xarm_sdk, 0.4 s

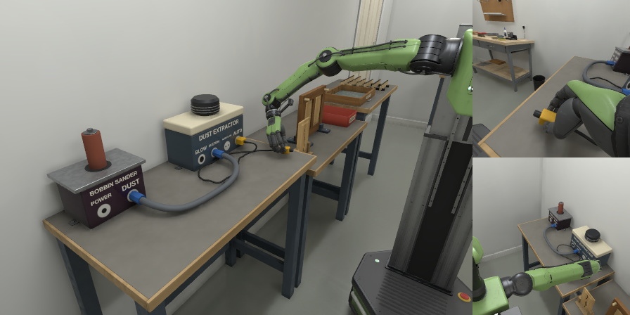R 230 -589 43, -5 48 -88, 98 19 5, 20, tips 16 32 123, 20 67 125, 4 67 125, -12 63 122. Base. Camera 1278 -45 556, -72 -55 -43, -60 80 -1
arm.set_servo_cartesian([230.0, -589.4, 43.1, 176.5, -28.5, 102.7])
arm.set_gripper_position(180)
arm.move_thumb(15.7, 31.9, 123.2)
arm.move_index(20.4, 67.1, 125.1)
arm.move_middle(3.9, 67.4, 124.8)
arm.move_ring(-12.4, 62.6, 122.1)
base.move(0.0, 0.0, 0.0)

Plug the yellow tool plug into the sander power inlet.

arm.set_servo_cartesian([229.3, -490.8, 47.4, 171.0, -42.0, 115.4])
arm.set_gripper_position(48)
arm.move_thumb(17.8, 58.9, 112.1)
arm.move_index(19.9, 48.7, 119.1)
arm.move_middle(4.1, 59.2, 122.0)
arm.move_ring(-12.5, 61.7, 122.1)
base.move(-0.2, 0.0, 0.0)
